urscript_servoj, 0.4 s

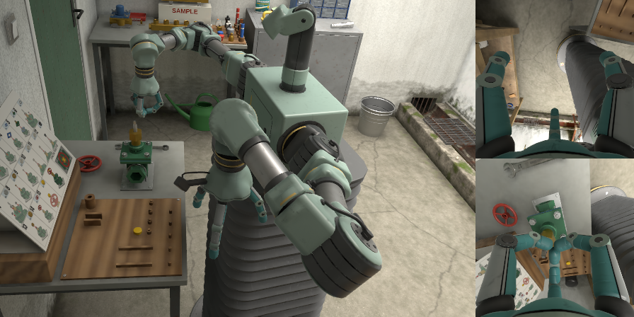R joints 95 80 -87 125 -126 117 62, 357 -399 232, 2 -1 -100, -56 83 -2, 4, tips 0 -12 128, 8 3 126, -8 4 126. L joints 120 68 -82 137 -104 133 -35, 278 297 366, 0 0 -100, 50 -87 0, 142, tips 0 82 147, 71 -41 147, -71 -41 147. Torso joints 412. Base. Camera 487 890 967, -29 -77 -57, -95 29 9
servoj([1.6601, 1.3971, -1.5223, 2.1846, -2.1958, 2.0470, 1.0777]) # right
rq_move(249) # right
set_thumb([0.000, -0.012, 0.128]) # right
set_index([0.008, 0.003, 0.126]) # right
set_middle([-0.008, 0.004, 0.126]) # right
servoj([2.0917, 1.1926, -1.4263, 2.3906, -1.8219, 2.3233, -0.6127]) # left
rq_move(0) # left
set_thumb([0.000, 0.082, 0.147]) # left
set_index([0.071, -0.041, 0.147]) # left
set_middle([-0.071, -0.041, 0.147]) # left
set_torso([0.412])
set_base([0.000, 0.000, 0.0000])

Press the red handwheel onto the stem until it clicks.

servoj([1.5912, 1.4706, -1.5708, 2.2195, -2.2005, 1.9287, 0.7570]) # right
rq_move(217) # right
set_thumb([0.000, -0.019, 0.132]) # right
set_index([0.016, 0.009, 0.133]) # right
set_middle([-0.016, 0.009, 0.133]) # right
set_base([0.000, 0.000, -0.0001])
